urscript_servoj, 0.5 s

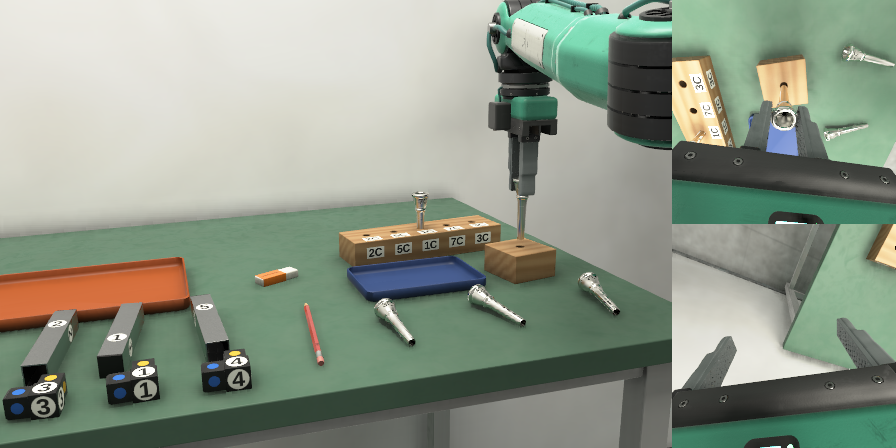R joints 99 16 -84 74 -84 98 -116, 666 -27 267, 2 3 -100, 8 100 4, 110. L joints 73 61 -70 113 84 -98 96, 527 319 130, -1 0 -100, -71 70 0, 26. Torso joints 586. Camera 140 1192 319, 62 -75 -25, -78 -63 -3
servoj([1.7311, 0.2737, -1.4729, 1.2931, -1.4600, 1.7066, -2.0229]) # right
rq_move(0) # right
servoj([1.2717, 1.0564, -1.2153, 1.9736, 1.4732, -1.7138, 1.6741]) # left
rq_move(195) # left
set_torso([0.586])

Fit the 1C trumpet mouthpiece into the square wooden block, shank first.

servoj([1.2427, 1.0594, -1.2257, 1.9704, 1.4473, -1.6854, 1.6662]) # left
rq_move(254) # left
